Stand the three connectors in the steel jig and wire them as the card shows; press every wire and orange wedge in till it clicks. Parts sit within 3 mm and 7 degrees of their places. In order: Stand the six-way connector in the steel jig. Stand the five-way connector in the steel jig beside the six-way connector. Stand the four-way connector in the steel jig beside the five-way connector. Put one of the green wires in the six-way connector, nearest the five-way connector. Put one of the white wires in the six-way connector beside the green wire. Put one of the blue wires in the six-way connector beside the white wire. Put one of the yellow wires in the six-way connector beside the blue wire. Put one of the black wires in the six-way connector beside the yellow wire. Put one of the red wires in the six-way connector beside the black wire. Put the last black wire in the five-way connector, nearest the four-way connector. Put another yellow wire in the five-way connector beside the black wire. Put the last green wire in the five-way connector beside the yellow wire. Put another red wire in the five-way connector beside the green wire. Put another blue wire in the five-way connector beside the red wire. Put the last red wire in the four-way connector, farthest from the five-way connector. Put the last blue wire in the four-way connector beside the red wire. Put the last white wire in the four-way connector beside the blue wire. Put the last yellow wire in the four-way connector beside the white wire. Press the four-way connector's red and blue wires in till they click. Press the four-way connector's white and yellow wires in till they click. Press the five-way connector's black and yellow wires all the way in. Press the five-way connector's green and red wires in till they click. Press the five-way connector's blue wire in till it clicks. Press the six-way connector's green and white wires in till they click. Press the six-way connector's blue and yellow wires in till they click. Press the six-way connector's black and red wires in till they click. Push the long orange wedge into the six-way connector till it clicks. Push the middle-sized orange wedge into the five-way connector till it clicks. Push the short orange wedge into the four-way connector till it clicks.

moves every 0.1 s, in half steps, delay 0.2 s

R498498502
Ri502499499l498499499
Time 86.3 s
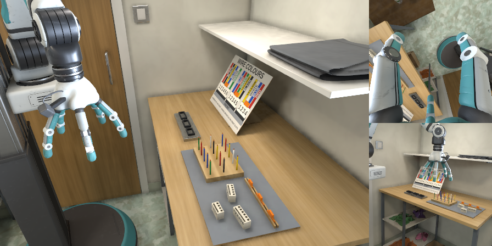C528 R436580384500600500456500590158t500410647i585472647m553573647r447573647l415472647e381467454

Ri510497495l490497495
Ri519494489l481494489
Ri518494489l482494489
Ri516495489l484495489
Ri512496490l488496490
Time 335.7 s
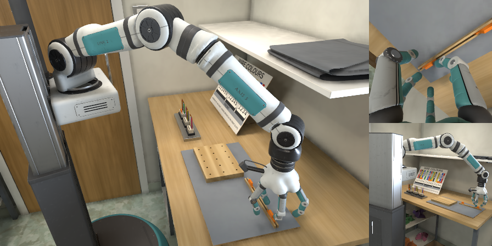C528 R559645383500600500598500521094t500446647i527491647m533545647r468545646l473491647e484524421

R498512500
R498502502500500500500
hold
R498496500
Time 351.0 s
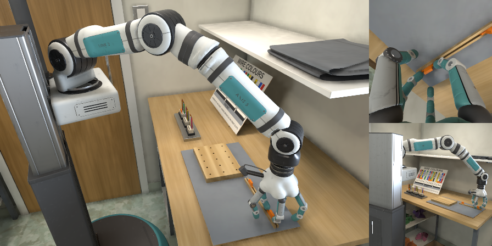C528 R559648384500600500598500520094t500446647i523493648m533545647r468545646l477492648e484527421

Ri496502500l504502500
Ri496502499l505502499
Rl506502498
Rl507502497
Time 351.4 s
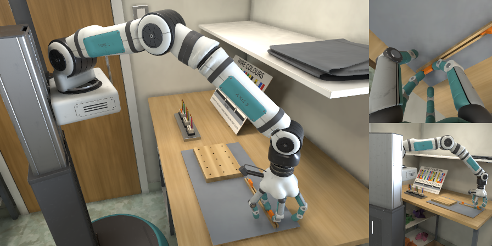C528 R559648384500600500598500520094t500446647i519494648m533545647r468545646l480494648e484527421

Ri496501498l507502497
R498496502i494501497l508502496
R498490502i492501496
R498482500
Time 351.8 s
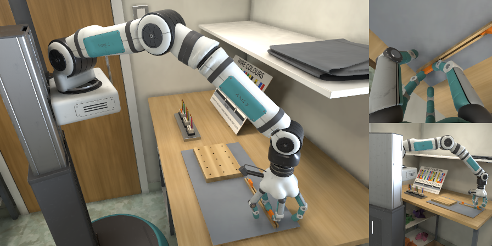C528 R559648383500600500598500520094t500446647i518495648m533545647r468545646l483495648e484527420

R498472500i492500496l508501496
R498468500
R498470500
R498474500
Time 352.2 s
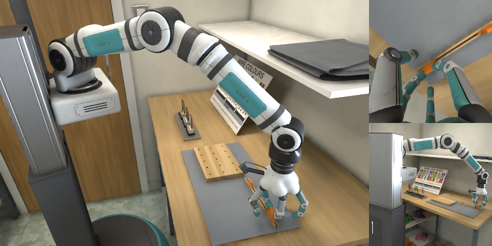C528 R560645383500600500598500520094t500446647i517495647m533545647r468545646l483495647e484525421

R498484500
hold
hold
hold
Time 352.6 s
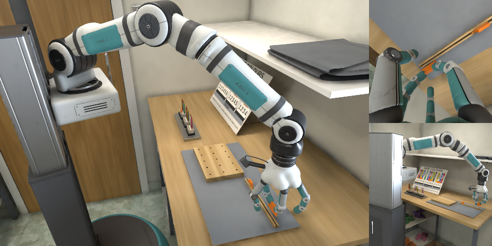C528 R560640383500600500598500520094t500446647i517495647m533545647r468545646l483495647e483521421

hold
R491494515
R484492531
R474488556
R464484577
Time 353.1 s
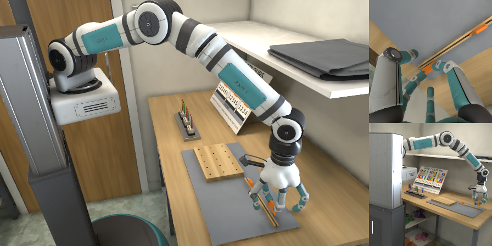C528 R559640385500600500598500520094t500446647i517495647m533545647r468545646l483495647e483520422

R457480592
R453480596
R454480598
R456480598
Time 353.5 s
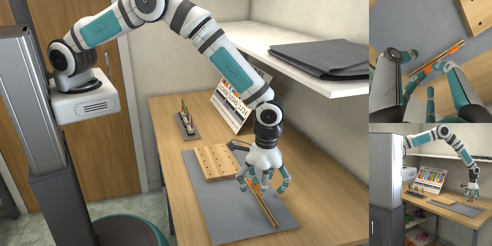C528 R552637402500600499598500520094t500446647i517495647m533545647r468545646l483495647e481508429

R456482598
R456482598
R454480598
R453480596
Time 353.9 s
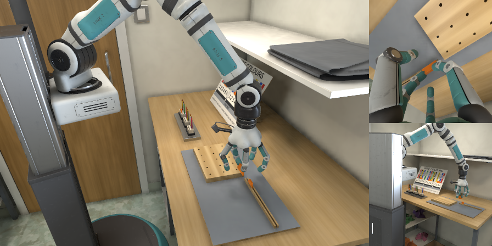C528 R542634423500600499598500520094t500446647i517495647m533545647r468545646l483495647e477496439

R455480596
R456482598
R456482598
R455480596
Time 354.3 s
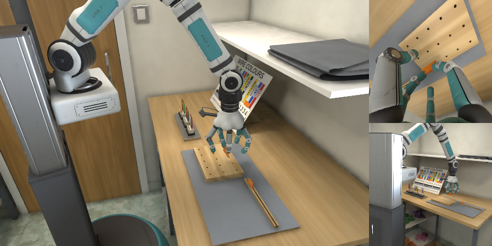C528 R533630444500600499598500520094t500446647i517495647m533545647r468545646l483495647e471487450

R455480596502498500500
R455482596
R455482596502500500500
R455482596
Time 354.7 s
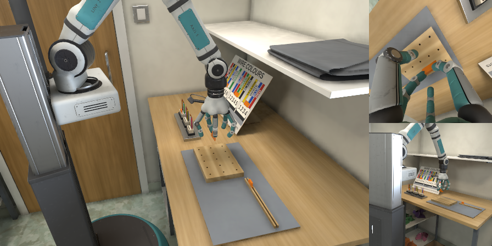C528 R523626465500600499598500521094t500446647i517495647m533545647r468545646l483495647e465481461

R455480596
R455482596
R455482596
R457482596
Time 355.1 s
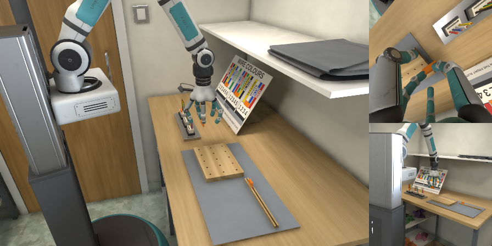C528 R514622486501600499598499520094t500446647i517495647m533545647r468545646l483495647e458476471

R457480596
R455482596
R457482594
R459486590
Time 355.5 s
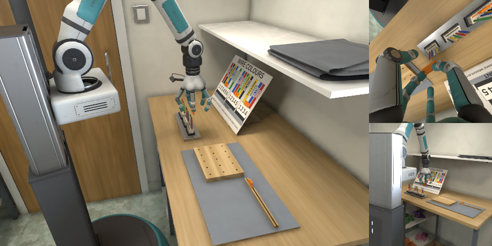C528 R505618507501600499598499520094t500446647i517495647m533545647r468545646l483495647e451474479

R464510577
R471540561
R485566533
R495576508
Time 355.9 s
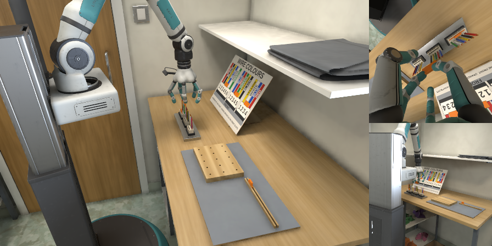C528 R496619526501600499598499520094t500446647i517495647m533545647r468545646l483495647e447474488

R500562496
R500536496
R500514498
hold
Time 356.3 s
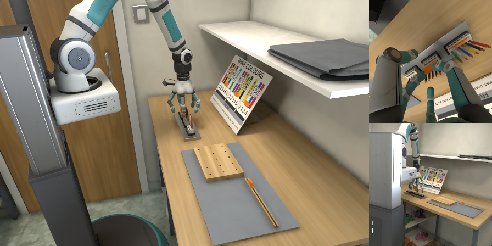C528 R495633529500600500598500520094t500446647i517495647m533545647r468545646l483495647e454482496

hold
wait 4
R500498494
hold
hold
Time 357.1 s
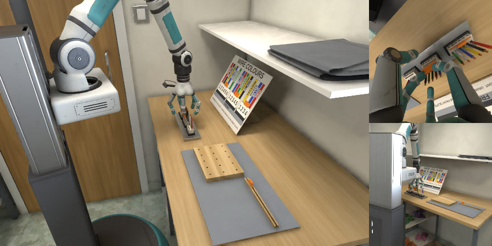C528 R495634529500600500598500521094t500446647i517495647m533545647r468545646l483495647e455483497

R500500498
hold
hold
R500504496502502496500
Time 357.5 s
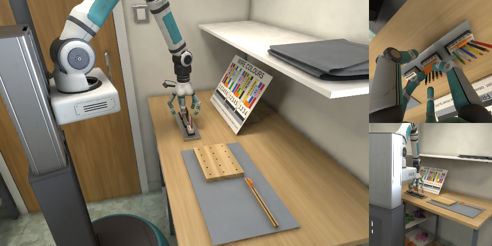C528 R495634528500600500598500521094t500446647i517495647m533545647r468545646l483495647e455483496

R502512496506504494500
R500516496505504492500
R502514496505504492500
R500512498
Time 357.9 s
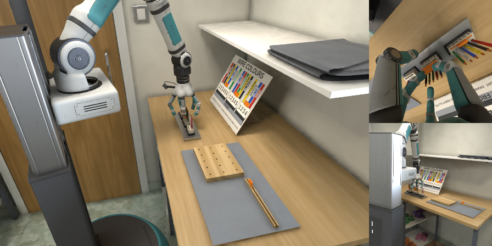C528 R496636528503600502598497519094t500446647i517495647m533545647r468545646l483495647e456484497

R500508498502500498500
R500508498
R500508496
R498508496
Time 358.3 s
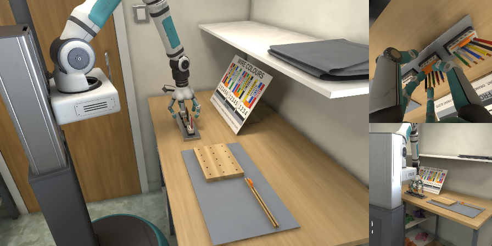C528 R496639528507600504598493517094t500446647i517495647m533545647r468545646l483495647e456485497

R498506498
hold
hold
R500498498
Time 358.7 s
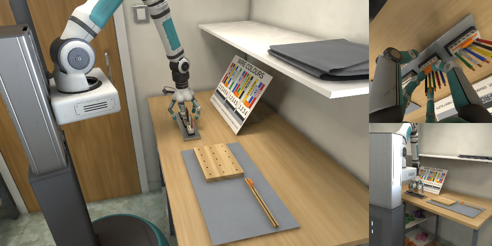C528 R496641528507600504598493518094t500446647i517495647m533545647r468545646l483495647e457486498

hold
R500500498
R500504498
R500510498
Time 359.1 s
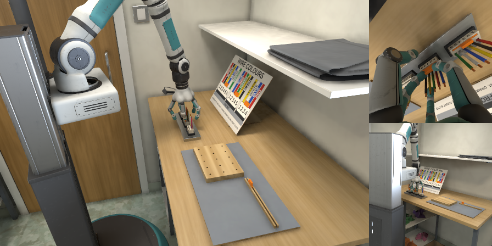C528 R496641528507600504598493518094t500446647i517495647m533545647r468545646l483495647e458486498

R500514496
R500516496
R498520498l504500498
R500528498i495500499
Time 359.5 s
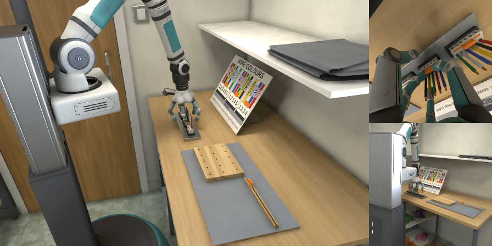C528 R496643528507600504598492518094t500446647i518495647m533545647r468545646l484496646e459488499

R500530498i495500499
R500532496
R500534496
R500530496
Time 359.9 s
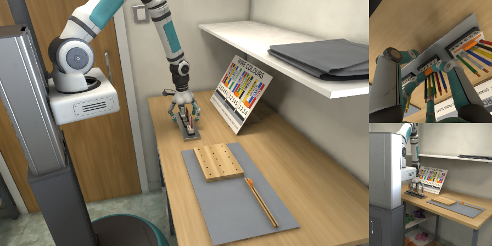C528 R496644529507600504598492518094t500446647i517496645m533545647r468545646l483496645e459489500

R502518496
R502504496
R500498496
R500492496
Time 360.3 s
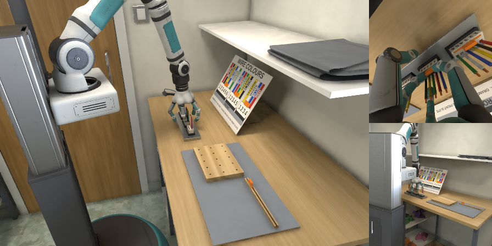C528 R496644528507600504598493517094t500446647i517496646m533545647r468545646l483496645e459489500

hold
Rl505501498
hold
R498496498i496500499l504501499
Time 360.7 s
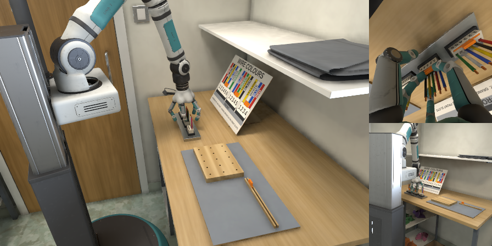C528 R496643528507600504598493518094t500446647i517495647m533545647r468545646l483495646e458488499

Rl504500499
hold
hold
R500500498l504500499
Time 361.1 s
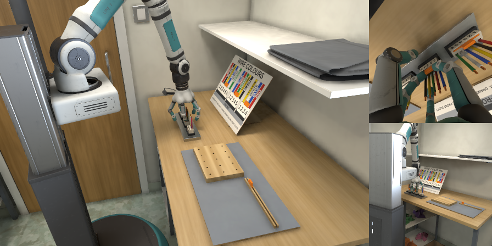C528 R496642528507600504598493518094t500446647i518495648m533545647r468545646l483496647e458487499

R500502498i497500499
hold
hold
Ri509497500l491497500
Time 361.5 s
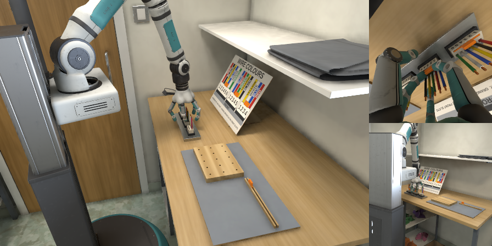C528 R496643528507600504598493518094t500446647i518495648m533545647r468545646l483495648e458488499

hold
hold
Ri506498500l490497500
Ri502499500l490497500
Rl496498500
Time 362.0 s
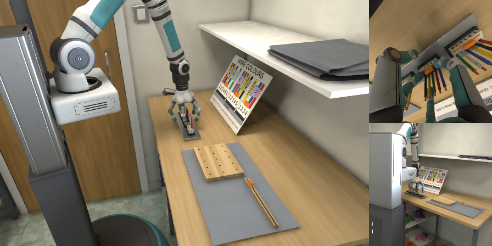C528 R496643528507600504598493518094t500446647i526492648m533545647r468545646l475493647e458488499

Ri500500499l501500500
Rl504500500
hold
hold
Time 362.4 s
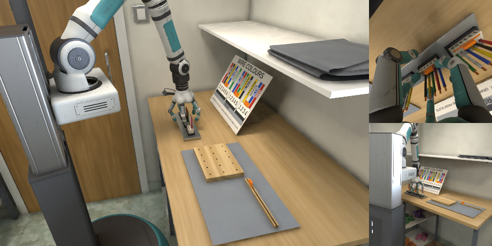C528 R496643528507600504598493518094t500446647i527492647m533545647r468545646l470491647e458488499

R496484496
R494472496
R496464496
R498460496
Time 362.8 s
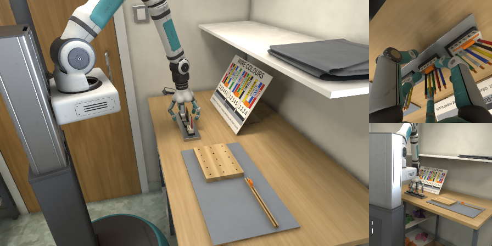C528 R496641528507600504598492518094t500446647i527492647m533545647r468545646l473491647e458487499

R500440496
R504424494
R512436471
R526462446
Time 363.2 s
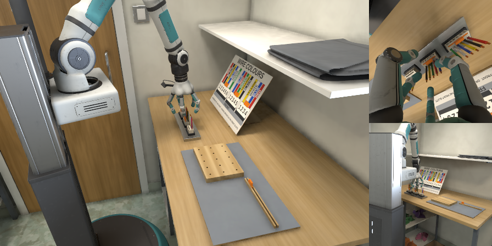C528 R496630528507600504598492518094t500446647i527492647m533545647r468545646l473491647e453480495

R540488423498500502500
R547504408
R548512400498500502500
R548512400498498502500
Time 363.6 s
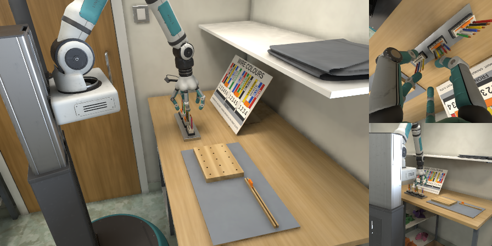C528 R502624516506600504598493518094t500446647i527492647m533545647r468545646l473491647e450475486

R548512400498498502500
R550512400
R550512400498500502500
R550514400496500502500
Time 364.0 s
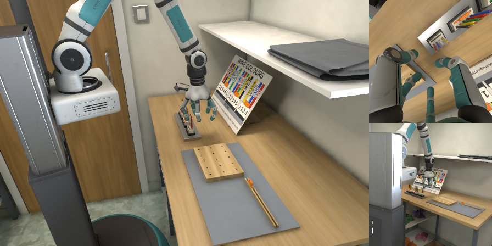C528 R513627494504600503598495519094t500446647i527492647m533545647r468545646l473491647e458477477

R550514400
R548512400496500502500
R548512400
R550512400498498500500
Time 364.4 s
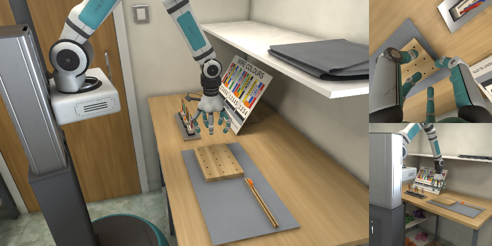C528 R524630473502600502598497519094t500446647i527492647m533545647r468545646l473491647e466481467

R548512402498498500500
R548512402
R548512402498500500500
R550512402498500500500
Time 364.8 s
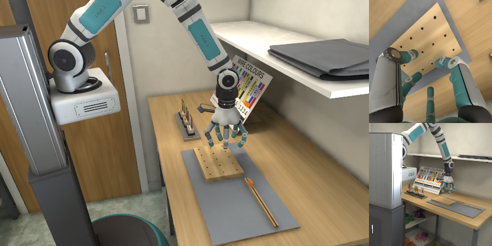C528 R535633452501600501598499520094t500446647i527492647m533545647r468545646l473491647e472487456

R548512402498500500500
R546514402
R541520412
R535526429
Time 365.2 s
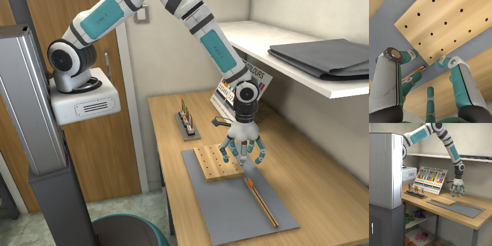C528 R546636430500600501598500520094t500446647i527492647m533545647r468545646l473491647e478496445

R521532458
R509530483
R500518498
R498504500
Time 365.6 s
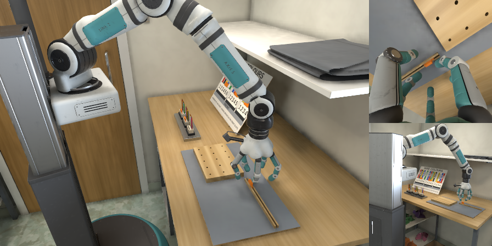C528 R552642417500600501598500520094t500446647i527492647m533545647r468545646l473491647e483506437

hold
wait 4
R496496504
hold
hold
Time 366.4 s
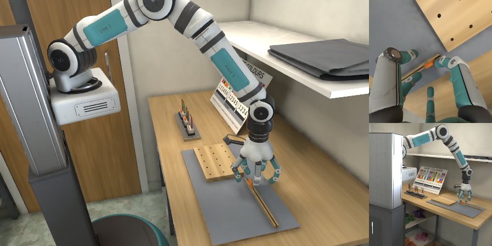C528 R553644417500600500598500520094t500446647i527492647m533545647r468545646l473491647e483508437

hold
R496508500
R496518502
R496522502
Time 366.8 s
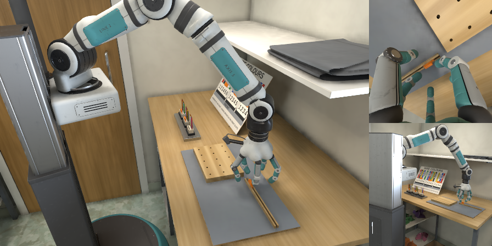C528 R552643418500600500598500520094t500446647i527492647m533545647r468545646l473491647e483508437

R498518502
R498510500
hold
hold
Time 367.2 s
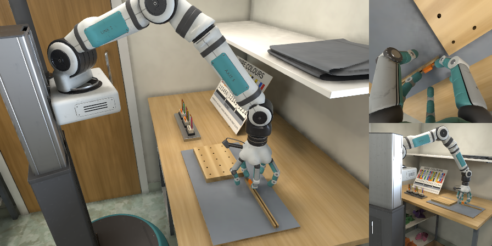C528 R552648418500600500598500520094t500446647i527492647m533545647r468545646l473491647e485511437

hold
Ri496501501l503501501
hold
hold
Ri496501500l503501500
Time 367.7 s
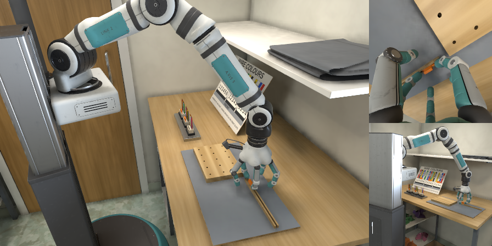C528 R552648418500600500598500520094t500446647i526492647m533545647r468545646l474491648e485511437

Ri496501500l503501500
Rl503501500
Ri496501500l504501500
Ri495502499l504502500
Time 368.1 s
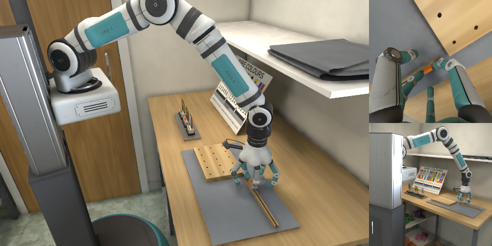C528 R552648418500600500598500520094t500446647i521493648m533545647r468545646l477492648e485511437

Ri495502499l505502499
Rl505502499
Ri497501499l506502498
Ri496501498l507502497
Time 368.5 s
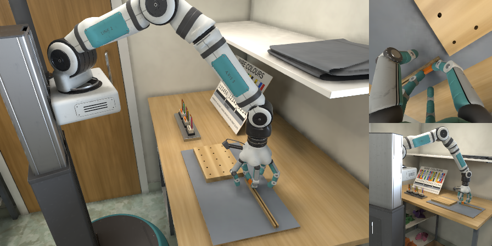C528 R552648418500600500598500520094t500446647i517495647m533545647r468545646l480494648e485511437

Ri494501497l508502496
R498490502i492500496
R498482502i491500496
R498476500i492499496l508502496
